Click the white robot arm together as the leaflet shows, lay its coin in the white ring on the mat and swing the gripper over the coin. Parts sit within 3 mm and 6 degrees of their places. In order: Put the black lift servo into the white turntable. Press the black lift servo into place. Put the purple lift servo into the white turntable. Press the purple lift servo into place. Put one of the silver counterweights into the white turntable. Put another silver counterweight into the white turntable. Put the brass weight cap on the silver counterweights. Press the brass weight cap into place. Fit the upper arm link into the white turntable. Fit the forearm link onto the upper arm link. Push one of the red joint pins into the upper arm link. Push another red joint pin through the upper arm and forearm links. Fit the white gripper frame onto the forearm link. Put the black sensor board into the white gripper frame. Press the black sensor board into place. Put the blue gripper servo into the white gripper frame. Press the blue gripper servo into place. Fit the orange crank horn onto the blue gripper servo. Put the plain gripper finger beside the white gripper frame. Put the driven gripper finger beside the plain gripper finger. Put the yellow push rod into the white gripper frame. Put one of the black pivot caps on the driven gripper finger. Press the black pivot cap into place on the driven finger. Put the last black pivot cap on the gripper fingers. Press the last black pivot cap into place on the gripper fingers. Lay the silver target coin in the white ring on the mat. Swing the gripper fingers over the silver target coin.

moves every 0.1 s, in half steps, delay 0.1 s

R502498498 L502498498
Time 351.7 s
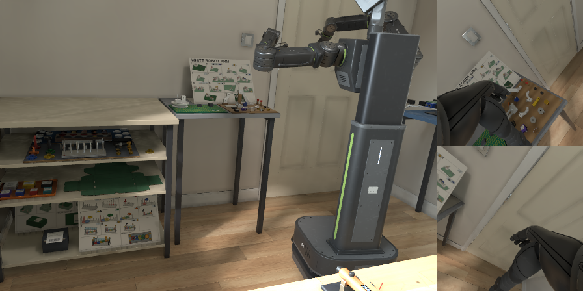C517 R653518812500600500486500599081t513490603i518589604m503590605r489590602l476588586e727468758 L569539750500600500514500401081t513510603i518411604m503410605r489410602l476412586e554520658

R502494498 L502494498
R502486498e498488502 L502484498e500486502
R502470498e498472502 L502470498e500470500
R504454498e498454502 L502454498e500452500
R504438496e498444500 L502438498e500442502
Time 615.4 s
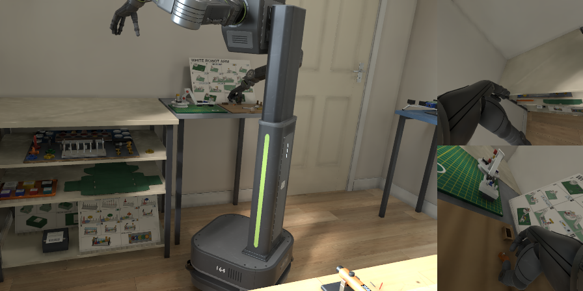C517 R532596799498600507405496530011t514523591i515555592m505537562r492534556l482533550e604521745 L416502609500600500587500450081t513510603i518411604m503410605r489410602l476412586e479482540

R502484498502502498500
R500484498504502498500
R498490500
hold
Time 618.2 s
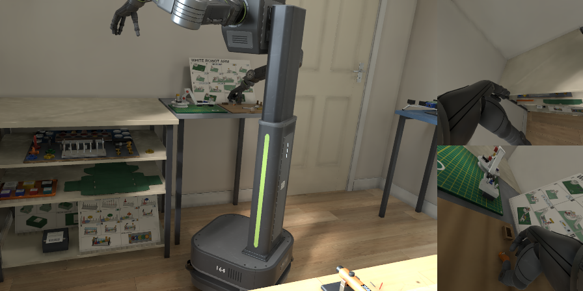C517 R532596799499600509405497531011t514523591i515555592m505537562r492534556l482533550e604521745 L416502609500600500587500450081t513510603i518411604m503410605r489410602l476412586e479482540

hold
hold
R502492498500502502500
R500482498502502500500
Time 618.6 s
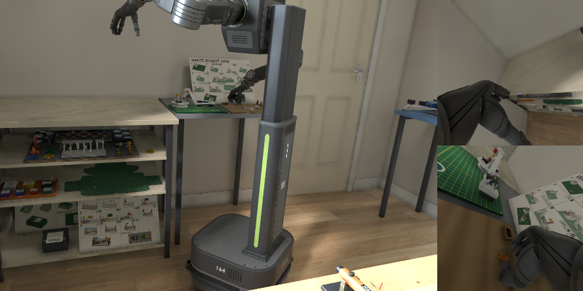C517 R532596799499600508405496531011t514523591i515555592m505537562r492534556l482533550e604521745 L416502609500600500587500450081t513510603i518411604m503410605r489410602l476412586e479482540

Rl500500499
R498490500502500500500
hold
hold
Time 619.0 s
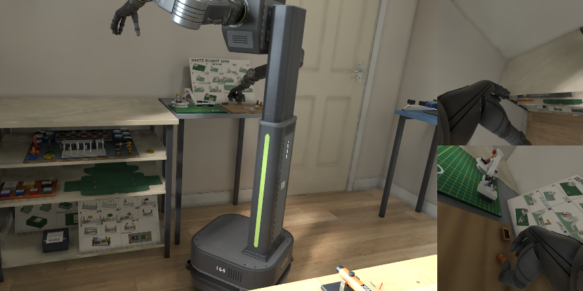C517 R532594799499600509405496531011t514523591i515555592m505537562r492534556l482533550e605520745 L416502609500600500587500450081t513510603i518411604m503410605r489410602l476412586e479482540

hold
hold
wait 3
R500512500l500500501
R500524500
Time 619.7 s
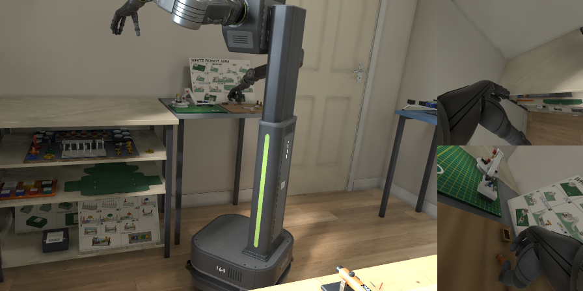C517 R532594799499600509405496531011t514523591i515555592m505537562r492534556l482533550e605520745 L416502609500600500587500450081t513510603i518411604m503410605r489410602l476412586e479482540

R500532500
R500532500
R502526498
hold
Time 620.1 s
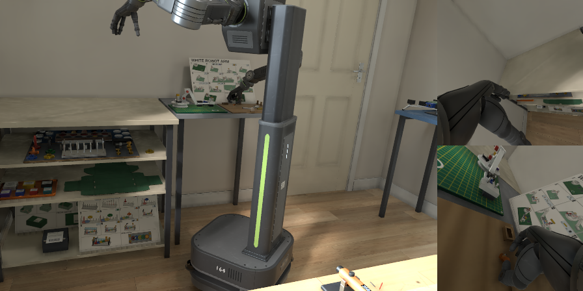C517 R531597799500599510405496531011t514523591i515555592m505537562r492534556l482533550e603522745 L416502608500600500587500450081t513510603i518411604m503410605r489410602l476412586e479482540

hold
hold
hold
R506518499496500504500
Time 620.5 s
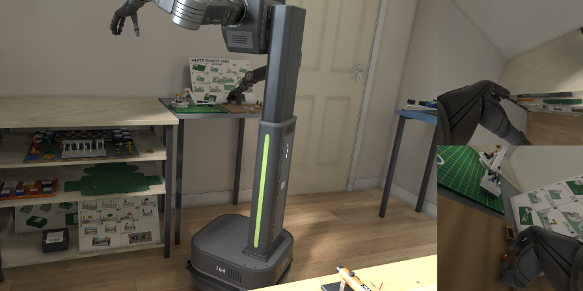C517 R531597799501599512405497531011t514523591i515555592m505537562r492534556l481533551e602522745 L416502608500600500587500450081t513510603i518411604m503410605r489410602l476412586e479482540

hold
hold
hold
R508508497491500507500
R510498497487500509500
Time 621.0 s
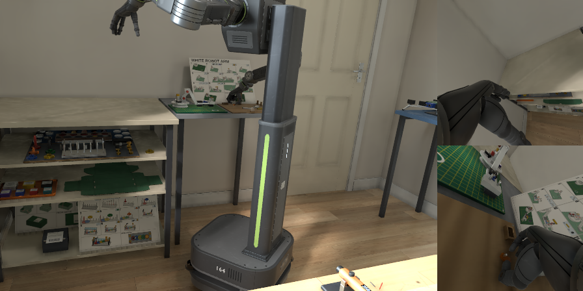C517 R531598799502599513405498531011t514523591i515555592m505537562r492534556l481533551e602522745 L416502608500600500587500450081t513510603i518411604m503410605r489410602l476412586e479482540

R512494497
R512490499489500511500
R512492499
hold
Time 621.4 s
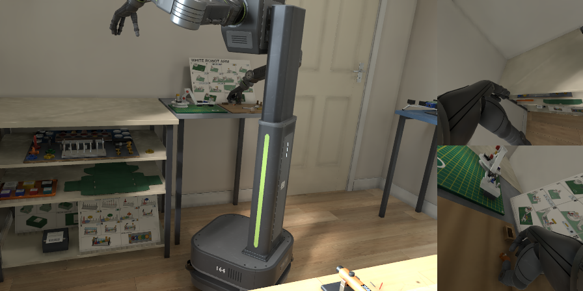C517 R532596799501600509405498531011t514523591i515555592m505537562r492534556l482533551e604521745 L415502609500600500587500450081t513510603i518411604m503410605r489410602l476412586e479482540

R506500499495502506500
R504502498l500500499
hold
hold
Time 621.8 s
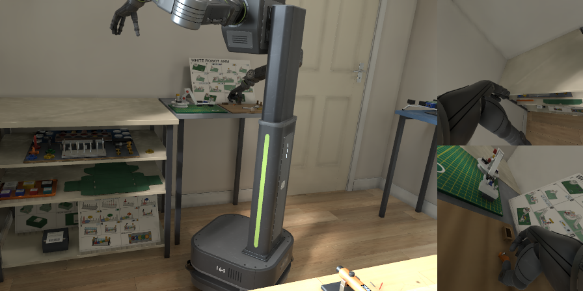C517 R532596799498600507405496531011t514523591i515555592m505537562r492534556l482533551e604520745 L416502609500600500587500450081t513510603i518411604m503410605r489410602l476412586e479482540

hold
Rl500499500
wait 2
R504492498500500500500
R502484498504500498500e510484505
R500484498
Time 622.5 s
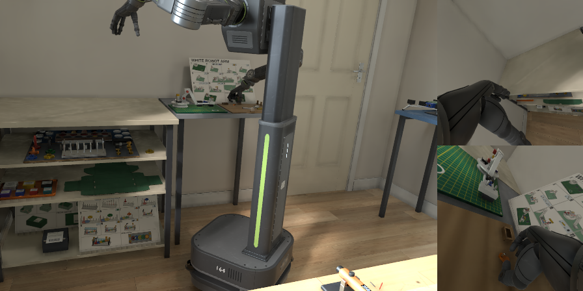C517 R532595799499600507405497531011t514523591i515555592m505537562r492534556l482533550e604520745 L416502609500600500587500450081t513510603i518411604m503410605r489410602l476412586e479482540

R498490500504500500500
R498498498502500500500
hold
hold
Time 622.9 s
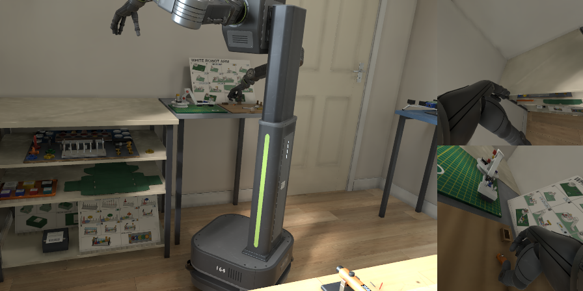C517 R532594799499600509405496531011t514523591i515555592m505537562r492534556l482532550e605519746 L416502609500600500587500450081t513510603i518411604m503410605r489410602l476412586e479482540

R500500500
hold
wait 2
R502512500
R502524500
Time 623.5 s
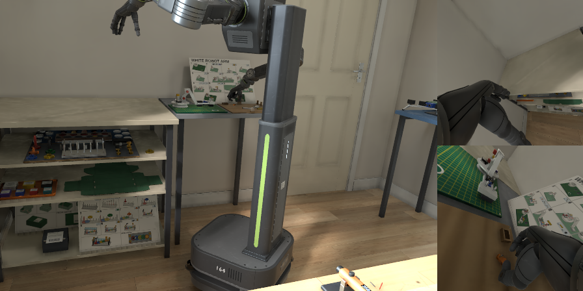C517 R532594799499600509405496531011t514523591i515555592m505537562r492534556l482532550e605519746 L416502609500600500587500450081t513510603i518411604m503410605r489410602l476412586e479482540

R502532500
R500532500
R502526498
R504524498
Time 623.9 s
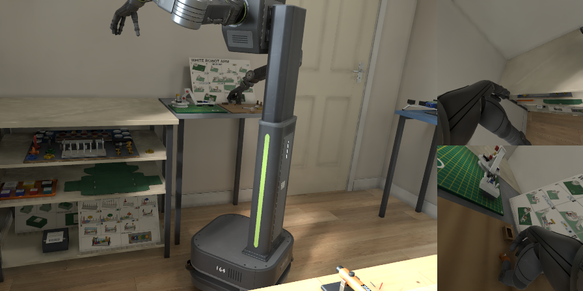C517 R531597799500599511405496531011t514523591i515555592m505537562r492534556l482532550e603520746 L416502608500600500587500450081t513510603i518411604m503410605r489410602l476412586e479482540

hold
Rl501501500
hold
hold
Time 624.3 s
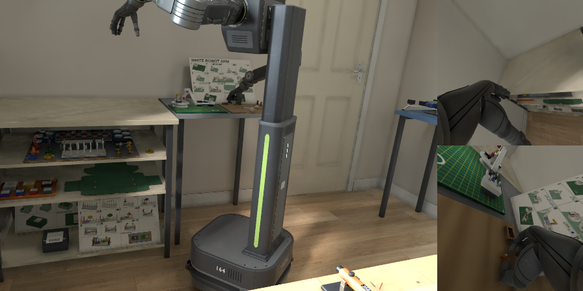C517 R531597799501599512405498531011t514523591i515555592m505537562r492534556l481532550e603521746 L416502608500600500587500450081t513510603i518411604m503410605r489410602l476412586e479482540

R508508499491500507500
R510500499489500509500
R510494499
R512492501489502511500
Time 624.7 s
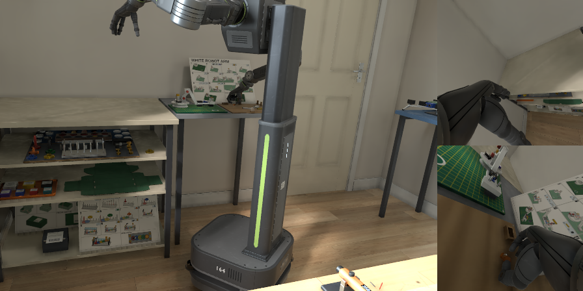C517 R531597799501599511405498530011t514523591i515555592m505537562r492534556l482533550e603521746 L415502608500600500587500450081t513510603i518411604m503410605r489410602l476412586e479482540

R510492501
hold
hold
hold
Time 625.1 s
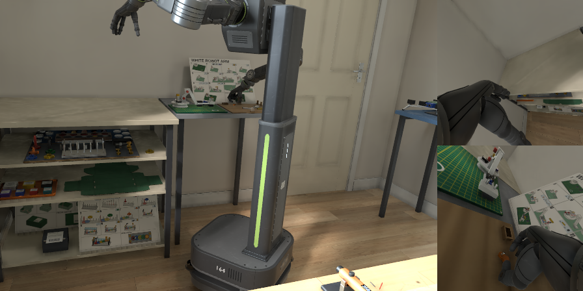C517 R532596799499600508405496531011t514523591i515555592m505537562r492534556l482533550e604519746 L416502609500600500587500450081t513510603i518411604m503410605r489410602l476412586e479482540

Rl500499500
hold
hold
R504492498500500500500
R502484498502500498500
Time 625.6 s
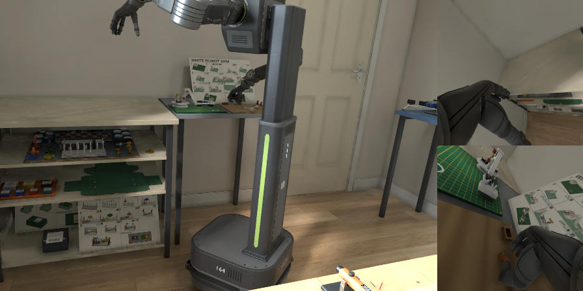C517 R532596799498600507405496531011t514523591i515555592m505537562r492534556l482533550e604519746 L416502609500600500587500450081t513510603i518411604m503410605r489410602l476412586e479482540

R500484498504500498500
R498490498
R498496498
R498500498
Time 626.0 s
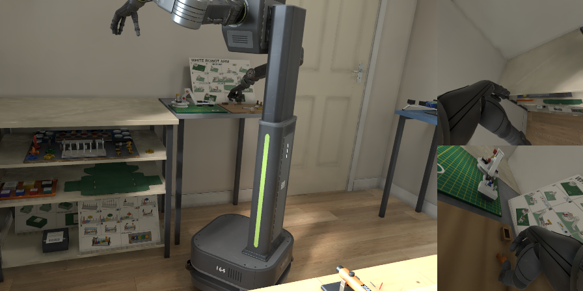C517 R532594799500600509405497531011t514523591i515555592m505537562r492534556l482533550e605518746 L416502609500600500587500450081t513510603i518411604m503410605r489410602l476412586e479482540

hold
hold
hold
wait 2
R502512500
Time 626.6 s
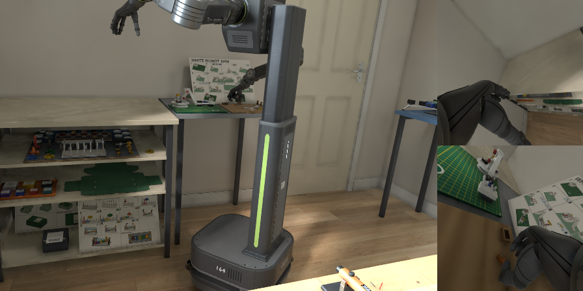C517 R532594799499600509405497531011t514523591i515555592m505537562r492534556l482532550e605518746 L416502609500600500587500450081t513510603i518411604m503410605r489410602l476412586e479482540

R502524500
R502532500
R500532500
R502526498
